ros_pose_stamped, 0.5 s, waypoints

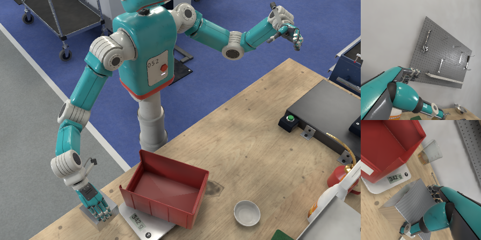R 297 -410 125, 3 -8 -100, 99 17 2, 63, tips 10 -2 82, 14 79 75, 3 79 77, -8 79 75, -18 73 65. L 392 198 453, 16 -98 -11, -93 -12 -35, 63, tips 10 8 81, 14 -69 82, 3 -70 83, -8 -70 80, -19 -69 68. Camera 725 -478 934, -48 43 -76, 66 75 0
right_pose: {position: {x: 0.2974, y: -0.4098, z: 0.1248}, orientation: {x: 0.644, y: 0.764, z: -0.022, w: 0.039}}
right_gripper: {position: 0.0634}
right_thumb: {thumb_x: 0.0097, thumb_y: -0.0021, thumb_z: 0.0822}
right_index: {index_x: 0.0139, index_y: 0.0792, index_z: 0.0755}
right_middle: {middle_x: 0.0028, middle_y: 0.0786, middle_z: 0.0772}
right_ring: {ring_x: -0.0083, ring_y: 0.0788, ring_z: 0.0751}
right_little: {little_x: -0.0183, little_y: 0.0725, little_z: 0.0650}
left_pose: {position: {x: 0.3919, y: 0.1985, z: 0.4525}, orientation: {x: 0.473, y: -0.576, z: 0.578, w: 0.332}}
left_gripper: {position: 0.0634}
left_thumb: {thumb_x: 0.0099, thumb_y: 0.0076, thumb_z: 0.0813}
left_index: {index_x: 0.0139, index_y: -0.0694, index_z: 0.0821}
left_middle: {middle_x: 0.0026, middle_y: -0.0697, middle_z: 0.0827}
left_ring: {ring_x: -0.0083, ring_y: -0.0702, ring_z: 0.0802}
left_little: {little_x: -0.0186, little_y: -0.0686, little_z: 0.0676}

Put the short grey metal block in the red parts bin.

right_pose: {position: {x: 0.3156, y: -0.3671, z: 0.2079}, orientation: {x: 0.516, y: 0.856, z: -0.011, w: 0.040}}
right_gripper: {position: 0.0563}
right_thumb: {thumb_x: 0.0100, thumb_y: 0.0441, thumb_z: 0.0724}
right_index: {index_x: 0.0136, index_y: 0.0556, index_z: 0.0818}
right_middle: {middle_x: 0.0036, middle_y: 0.0631, middle_z: 0.0797}
right_ring: {ring_x: -0.0078, ring_y: 0.0696, ring_z: 0.0782}
right_little: {little_x: -0.0188, little_y: 0.0733, little_z: 0.0642}
left_pose: {position: {x: 0.3921, y: 0.1985, z: 0.4525}, orientation: {x: 0.472, y: -0.576, z: 0.579, w: 0.332}}
